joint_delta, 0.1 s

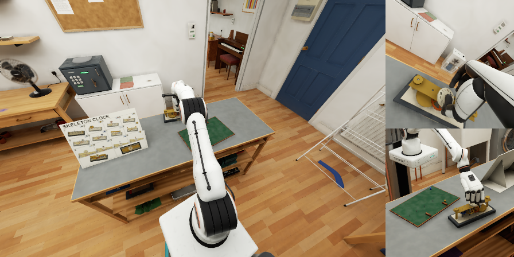R joints 18 56 54 -12 37 -6, 873 -247 101, 0 -1 -100, 94 -34 0, 12, tips 24 42 154, 25 91 157, 9 62 105, -14 57 94, -30 56 85. Torso joints 535. Camera 11 114 783, 60 -36 -72, -52 -86 0

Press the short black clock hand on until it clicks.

R499509498500495503499t500500501i500500500m500500500r500500500l501500499
